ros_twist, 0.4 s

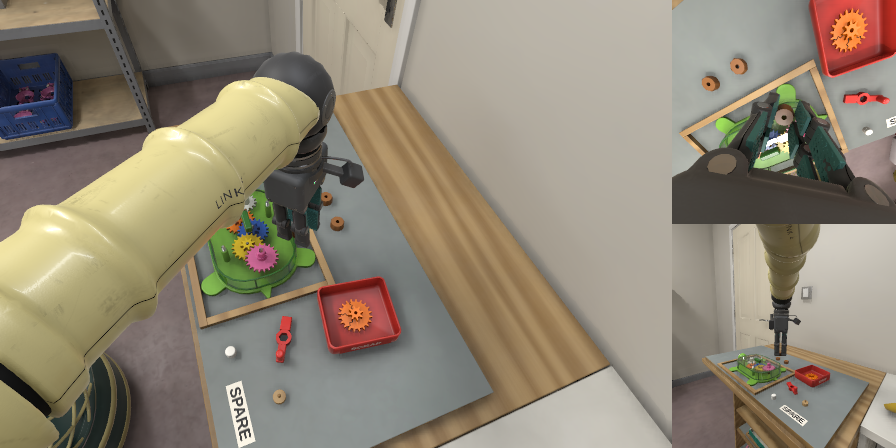R 808 -245 111, 1 0 -100, -79 -62 -1, 23. Camera 667 -559 594, 32 49 -81, 88 -48 6

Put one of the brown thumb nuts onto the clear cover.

twist: {linear: {x: -0.153, y: 0.058, z: 0.000}, angular: {x: -0.01, y: 0.00, z: 1.87}}
gripper: {position: 0.000}
